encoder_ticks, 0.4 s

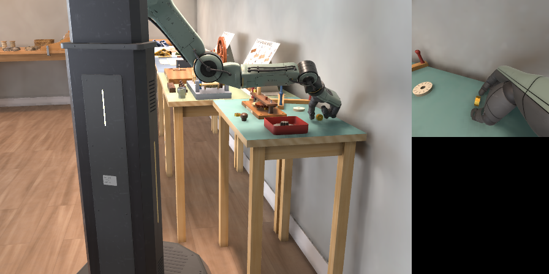R joints 75 31 61 35 -60 -8, 401 -621 823, 46 21 -87, 42 -91 0, 24, tips 19 26 149, 20 86 150, 8 52 89, -13 49 79. Torso joints 650. Base. Camera -1243 -601 1216, 92 25 -29, 26 -97 -1
2903,2400,2747,2445,1363,1952,24,19,26,149,20,86,150,8,52,89,-13,49,79,650,0,0,2048

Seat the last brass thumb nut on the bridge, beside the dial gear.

2833,2387,2833,2214,1335,2018,24,19,26,149,20,86,150,8,53,89,-13,49,79,650,0,0,2048
